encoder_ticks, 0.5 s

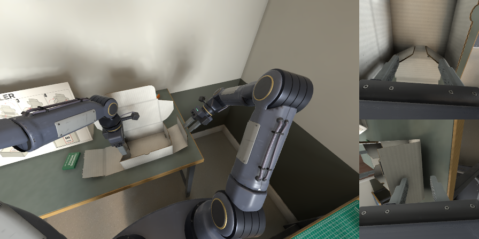R joints 15 29 -9 95 31 71 -38, 453 -221 67, 0 74 -67, 1 -67 -74, 43. L joints -14 30 12 96 -27 65 -53, 451 89 88, 1 1 -100, -100 1 -1, 78. Torso joints 402. Base. Camera 46 -29 615, 64 -23 -73, -34 -94 0
2216,2376,1951,3130,2405,2859,1621,43,1890,2389,2179,3145,1740,2789,1450,78,402,0,0,2048

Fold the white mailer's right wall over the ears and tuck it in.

2141,2356,1981,3182,2421,2787,1688,64,1893,2394,2177,3156,1738,2774,1452,79,401,0,0,2048
